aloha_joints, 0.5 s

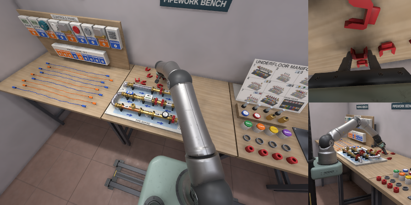R joints -28 65 -2 57 -30 38 62, 760 282 24, 49 -12 -87, 25 97 0, 38. Torso joints 526. Base. Camera 4 170 708, 57 16 -81, 27 -96 0
[-0.482, 1.142, -0.029, 0.998, -0.521, 0.661, 1.090, 0.35, 0.526, 0.000, 0.000, 0.000]

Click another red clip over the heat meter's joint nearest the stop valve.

[-0.586, 1.165, -0.195, 0.907, -0.397, 0.995, 1.574, 0.00, 0.526, 0.000, 0.000, 0.000]
